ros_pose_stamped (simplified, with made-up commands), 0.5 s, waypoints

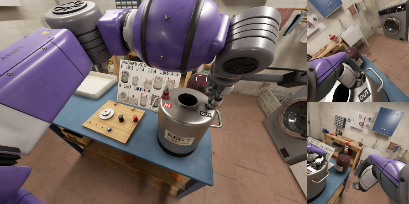R 436 -314 392, 17 32 -93, 97 10 21, 20, tips 15 29 125, 24 64 125, 6 64 125, -10 40 66. L 483 -85 286, 0 -1 -100, -98 19 0, 17, tips 15 -31 124, 24 -63 125, 6 -64 125, -10 -40 66. Base. Head 18 43. Camera 176 26 523, 70 23 -68, 32 -95 0
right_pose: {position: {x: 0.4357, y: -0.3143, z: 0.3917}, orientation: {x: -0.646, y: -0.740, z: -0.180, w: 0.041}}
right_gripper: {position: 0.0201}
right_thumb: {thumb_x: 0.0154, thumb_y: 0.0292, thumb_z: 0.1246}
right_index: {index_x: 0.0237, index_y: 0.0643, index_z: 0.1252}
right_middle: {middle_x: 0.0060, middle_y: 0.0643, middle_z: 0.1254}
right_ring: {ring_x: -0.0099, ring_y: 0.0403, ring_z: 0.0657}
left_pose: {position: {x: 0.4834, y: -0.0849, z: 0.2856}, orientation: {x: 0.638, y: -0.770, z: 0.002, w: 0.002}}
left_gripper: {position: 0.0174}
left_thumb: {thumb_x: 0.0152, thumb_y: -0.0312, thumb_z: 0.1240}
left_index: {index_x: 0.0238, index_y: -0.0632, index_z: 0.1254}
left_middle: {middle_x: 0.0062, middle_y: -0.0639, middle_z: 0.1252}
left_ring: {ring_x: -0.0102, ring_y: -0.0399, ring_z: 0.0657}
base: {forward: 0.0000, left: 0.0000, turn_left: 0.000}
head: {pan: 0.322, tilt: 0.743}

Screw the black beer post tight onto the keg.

right_pose: {position: {x: 0.4351, y: -0.3144, z: 0.3915}, orientation: {x: -0.647, y: -0.741, z: -0.177, w: 0.041}}
right_gripper: {position: 0.0200}
right_thumb: {thumb_x: 0.0154, thumb_y: 0.0290, thumb_z: 0.1246}
right_index: {index_x: 0.0235, index_y: 0.0647, index_z: 0.1255}
right_middle: {middle_x: 0.0060, middle_y: 0.0652, middle_z: 0.1254}
right_ring: {ring_x: -0.0099, ring_y: 0.0403, ring_z: 0.0658}
left_pose: {position: {x: 0.4832, y: -0.0844, z: 0.2858}, orientation: {x: 0.491, y: -0.871, z: 0.001, w: 0.001}}
left_gripper: {position: 0.0000}
left_thumb: {thumb_x: 0.0167, thumb_y: -0.0532, thumb_z: 0.1162}
left_index: {index_x: 0.0217, index_y: -0.0487, index_z: 0.1207}
left_middle: {middle_x: 0.0058, middle_y: -0.0540, middle_z: 0.1204}
left_ring: {ring_x: -0.0102, ring_y: -0.0402, ring_z: 0.0606}
base: {forward: 0.0002, left: -0.0001, turn_left: 0.000}
head: {pan: 0.311, tilt: 0.740}
